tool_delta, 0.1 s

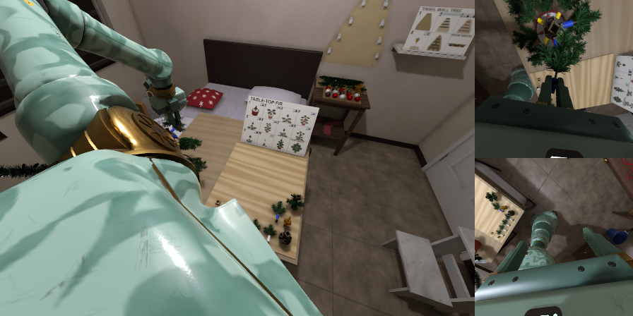R 398 169 -96, 0 100 0, 56 0 -83, 110. L -235 415 545, 2 100 0, 73 -1 69, 10. Base. Head 56 49. Camera 819, 0 75 66, 100 0 0

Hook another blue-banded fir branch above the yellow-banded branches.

R501500500 L558480500500501474490 B500500500
